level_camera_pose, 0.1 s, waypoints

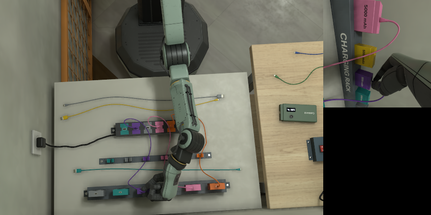R -52 1305 -42, -84 50 -21, 25 1 -97, 0, tips 21 48 148, 22 66 149, 8 54 76, -14 52 68. Base. Camera 2269, 0 98 20, 100 0 0
R487826239416550479525501403000t500500500i500500500m500500500r500500500 B500500500

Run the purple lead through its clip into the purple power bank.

R487826240416550479525501403000t504527488i505472486r500499500 B499500500
